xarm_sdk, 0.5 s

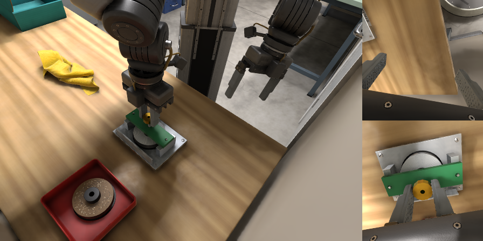R 386 -200 91, 0 0 -100, 66 75 0, 28. L 319 59 117, 18 -24 -95, -26 92 -28, 110. Camera 746 -163 514, -64 8 -77, 3 100 8
right.set_servo_cartesian([386.1, -199.6, 90.6, -179.9, 0.0, 138.9])
right.set_gripper_position(218)
left.set_servo_cartesian([318.5, 58.5, 117.4, -163.5, 6.3, -162.7])
left.set_gripper_position(850)

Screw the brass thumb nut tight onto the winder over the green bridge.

right.set_servo_cartesian([386.5, -199.9, 85.4, -179.9, 0.0, 139.2])
right.set_gripper_position(0)
